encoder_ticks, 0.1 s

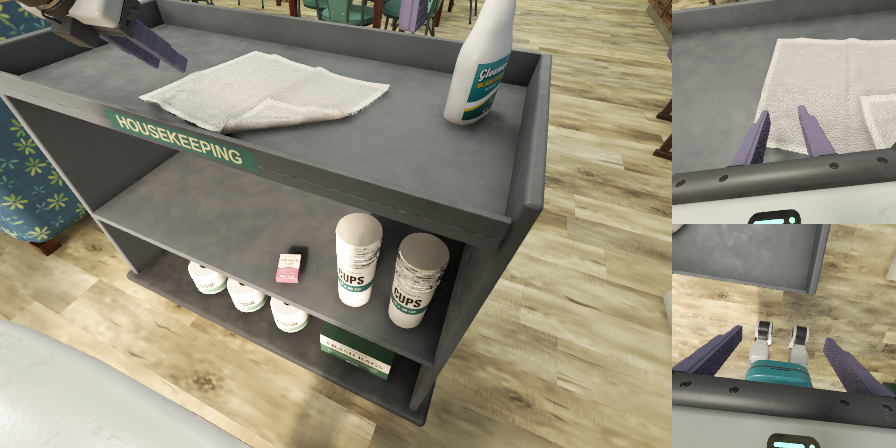R joints 156 -4 -122 61 -19 101 -128, 372 21 1088, 0 0 -100, 0 -100 0, 128. L joints 130 88 -109 98 -97 67 16, 538 537 934, 70 6 -71, 9 -100 0, 44. Torso joints 170. Camera 142 35 1140, 62 30 -72, 43 -90 0
3817,2004,656,2747,1833,3199,591,128,3530,3048,808,3157,940,2815,2226,44,170

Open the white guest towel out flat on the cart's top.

3817,2005,656,2747,1833,3198,591,128,3521,3015,829,3226,913,2839,2330,51,170
